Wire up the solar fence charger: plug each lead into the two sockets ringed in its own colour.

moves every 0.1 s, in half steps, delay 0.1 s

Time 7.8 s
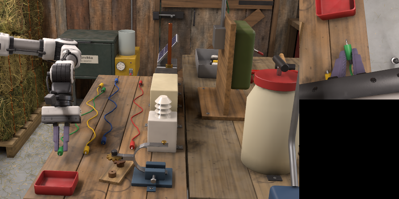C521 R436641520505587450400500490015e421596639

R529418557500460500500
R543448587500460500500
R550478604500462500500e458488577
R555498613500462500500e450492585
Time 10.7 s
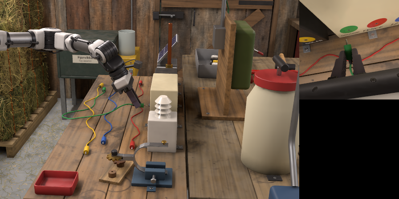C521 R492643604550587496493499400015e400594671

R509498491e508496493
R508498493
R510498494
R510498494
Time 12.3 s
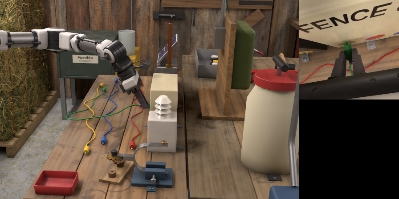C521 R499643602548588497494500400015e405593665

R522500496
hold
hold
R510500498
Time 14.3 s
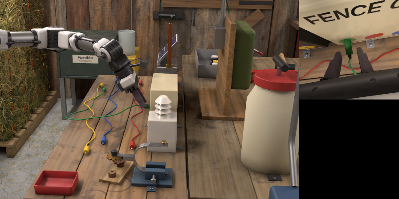C521 R494639603550587502504500400035e403592668

R423464559500446500500e466478536
R426478588500444500500e456482543
R432494607500442500500e447494547
R436504613499442502500e443502545
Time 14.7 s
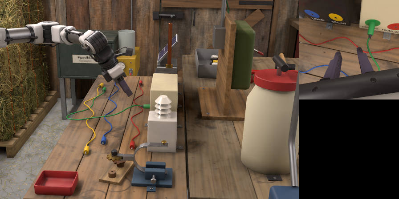C521 R479633619546586521543499410035e394588676

R439508615499442502500e447504538
R441508616500442500500e446506535
R441508616502442501500e444510534
R439508615501442503500e443508532
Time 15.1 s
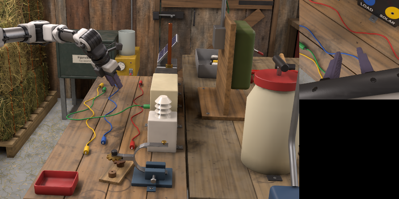C521 R466635643534586537575499434035e383590684

R440508613499442502500e448482527
R444512610500442500500e452466525
R454520595502442501500e469460516
R466530575502444501500e487474507
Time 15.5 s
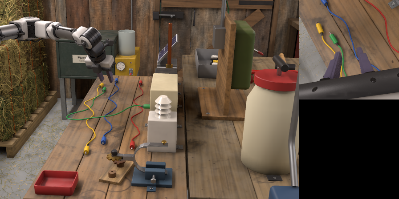C521 R455638665515587548596499471035e373585689

R483530547500452500500
R494526524499464502500
R501514507499480502500
R501504503500492500500e509466496
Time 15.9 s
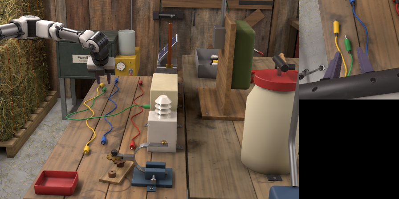C521 R453643672501587550600500498035e375586689

R500500500
hold
hold
R501516507500502500500
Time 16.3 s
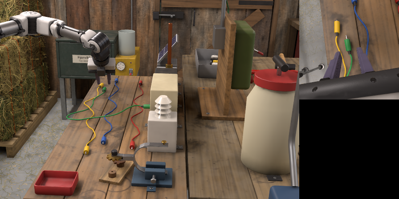C521 R453643672501587550600500498035e375581688

R503532515500504500500
R503542520
R504542518500502500500
R503536517
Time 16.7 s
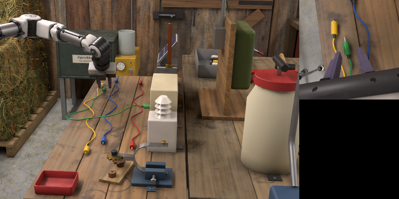C521 R453650675502587550600500497035e374585689

R502526514500502500500e497506501
R500516509
R500508504
hold
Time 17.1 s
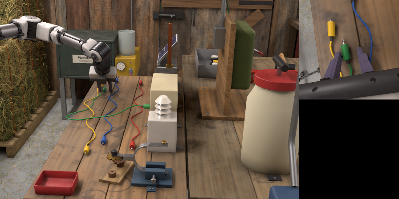C521 R454653677502587550600500496035e374586689

R500508504500500500466
hold
hold
hold
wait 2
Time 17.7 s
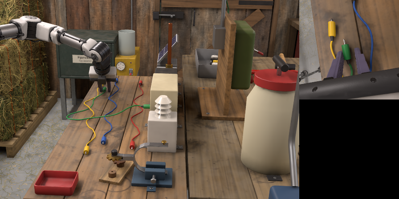C521 R453653677502587550600500496015e374586689

hold
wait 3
R504498502500508500500
R504484502500518500500
R502456501501534498500
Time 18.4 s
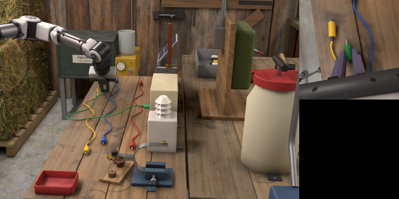C521 R454653677504587550600501492015e372585690

R503434499501550498500e453452517
R525436499500560500500e460452513
R554450500499564502500e479468505
R577474503500564500500e498488499
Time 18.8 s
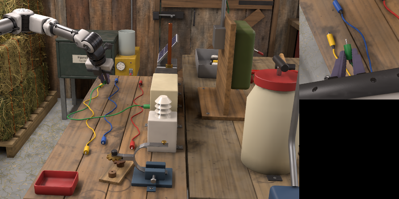C521 R457641677521587545590500457015e365577692

R586494503500564500500e511504497
R591504502501566498500e515514497
R592508500501566498500e524516492
R591512497500564500500e530522490
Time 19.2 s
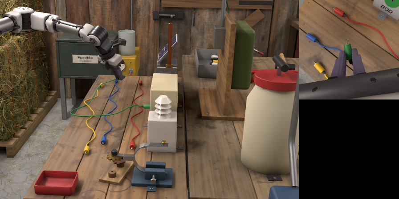C521 R475639677539587531561500421015e369578691

R588514495500564500500
R577512494500564500500
R562516493500564500500
R546508494499556497500
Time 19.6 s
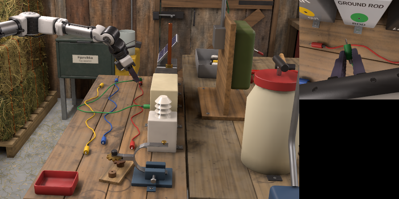C521 R492642677548587510519500402015e376584688

R527506496499544497500e517518493
R511504497500526500500
R503500499
hold
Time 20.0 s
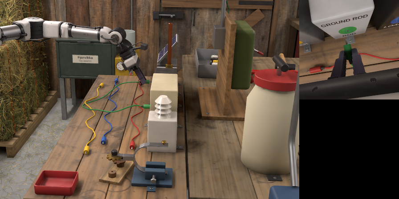C521 R497643676550587496493500400015e378587687

hold
R500502500
R504502497
R507500495500498500500
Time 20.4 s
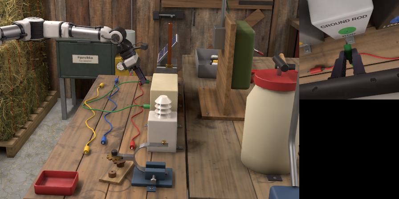C521 R497643676550587496493500400015e379587687

R510500494
R510500494
R512500495
R511498497
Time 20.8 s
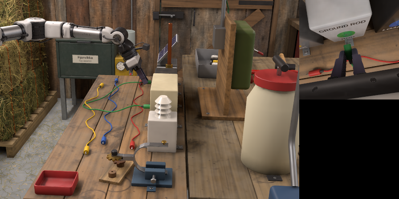C521 R499643674550587497494500400015e381587686

R510500498
R510500498
R512500499
R512500499
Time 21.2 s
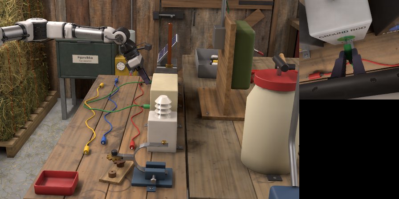C521 R502643674549587497493500400015e383587684

R513500500
R513500500
R515500501
R515500501
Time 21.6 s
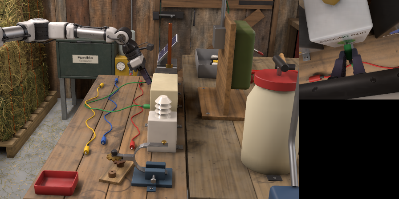C521 R503643674549587496493500400015e385587683

R518500500
R522500500
R525500499
R527500500
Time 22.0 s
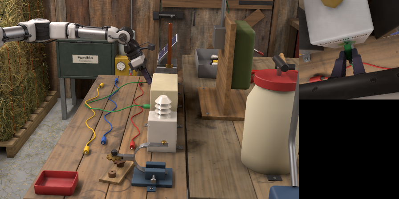C521 R505643674548588496493500400015e387588682

R522500500
hold
hold
R509500500
R499500502
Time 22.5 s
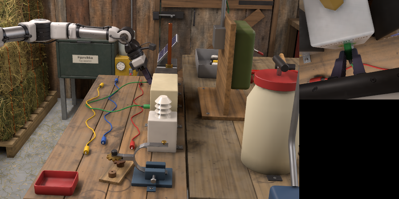C521 R505643674548588496493500400015e387588682

R497500501e485496508
Re494494504
hold
hold
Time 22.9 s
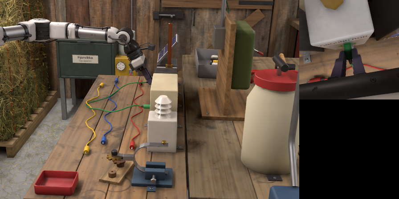C521 R505643674550587497494500400015e386587683

R497500501500500500516
hold
hold
hold
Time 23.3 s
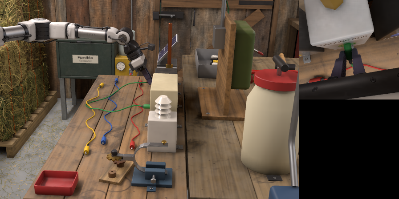C521 R504643674550587497494500400031e385587683

hold
hold
R500498500500500500504
R493492501500492500500
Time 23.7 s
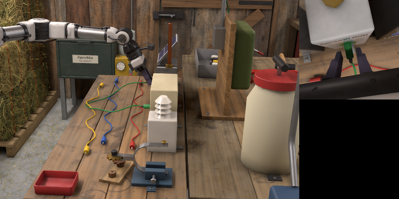C521 R504643674550587497494500400035e385587683

R481484502500482500500
R463474506500464500500
R446464513500448500500
R432464524500438500500e456446520
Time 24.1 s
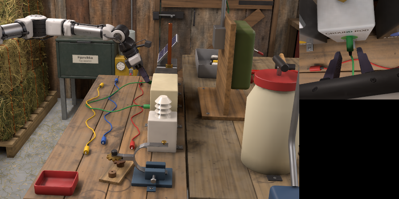C521 R495637676549587512523500403035e379582686

R425470536500434500500
R425486550500432500500
R428496558500432500500
R429506560500434500500e475488510
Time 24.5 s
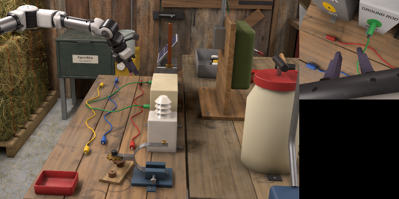C521 R480634687538586533566500425035e371574690

R431508561500434500500e478486507
R432514564500434500500e487492504
R437520562497434501500e492500503
R452526554497432501500
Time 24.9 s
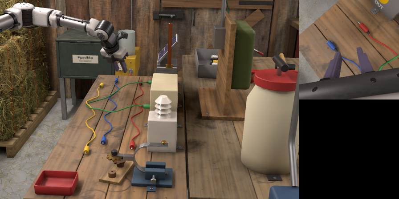C521 R468637698522587545590500457035e368573691

R467532544500434500500
R484530528502444501500
R494522517502456501500
R499510506500474500500
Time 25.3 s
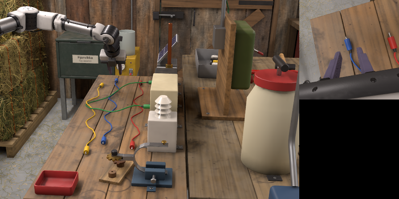C521 R463643705500586550600500500035e374577689

hold
hold
hold
R501516507500502500500e500502500
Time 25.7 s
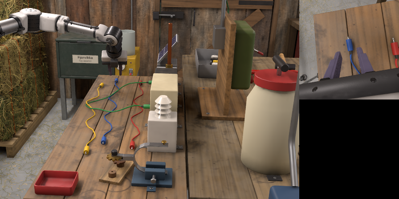C521 R463642705500586550600500501035e375578688

R501534516499504502500e500508500
R501542521
R503540521500502500500
R502534519500502500500
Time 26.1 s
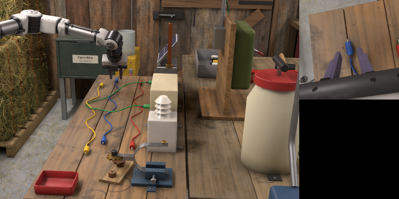C521 R463650709500587550600500500035e375581688

R500524513
R500516509
R500510504
hold
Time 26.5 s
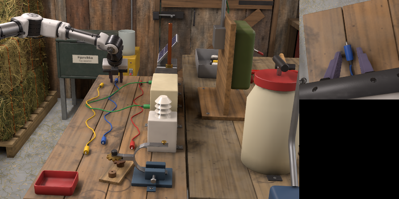C521 R463653711500587550600500499034e375583688

hold
R501506503500500500466
hold
hold
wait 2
